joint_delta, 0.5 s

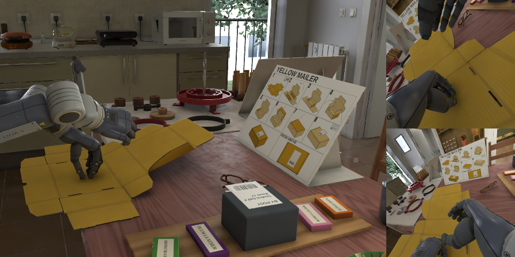R joints -19 23 27 87 38 -71 16, 566 -48 913, 1 82 -57, 99 -7 -8, 44, tips 15 17 124, 21 77 126, 4 77 125, -13 77 122, -28 79 110. L joints -14 18 -21 82 -15 -70 40, 508 20 768, -2 -2 -100, -100 -6 2, 6, tips 15 -35 125, 21 -55 126, 4 -56 125, -12 -56 121, -28 -58 109. Torso joints 581. Base. Camera 391 -1042 1219, 36 89 -30, 93 -37 1

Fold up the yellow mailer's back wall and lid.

R516546509455434489594515t500492500i500508500m500508500r500507500l501508500 L499499499483500505502502t499496499i501493501m500499502r500500500l500500500 B500500500
